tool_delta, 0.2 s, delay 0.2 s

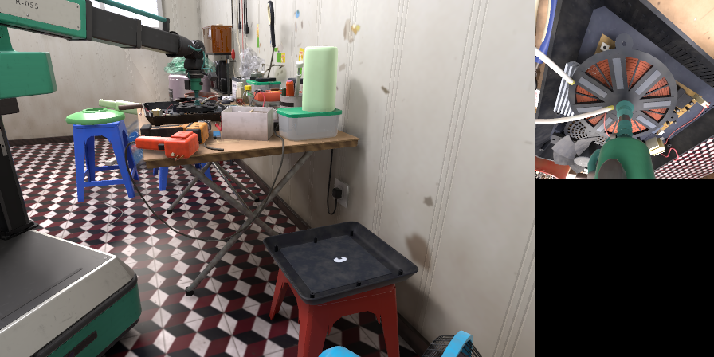R -265 197 1320, 0 100 0, -41 0 -91, 0. Camera 772, 0 35 94, 100 0 0

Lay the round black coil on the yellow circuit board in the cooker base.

R500500501500500500540
